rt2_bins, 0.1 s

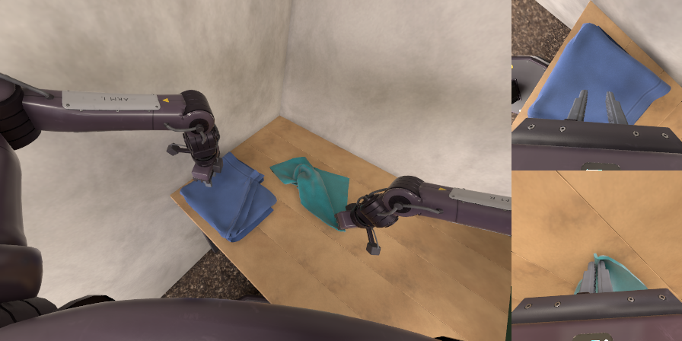R 432 -264 806, 23 5 -97, -21 98 0, 4. L 500 195 918, 11 9 -99, 99 -9 10, 30. Base. Head 6 52. Camera 131 6 1453, 62 6 -79, 10 -100 0

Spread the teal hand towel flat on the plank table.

0 120 134 128 128 130 130 255 128 128 128 128 128 128 185 128 128 128 128 128
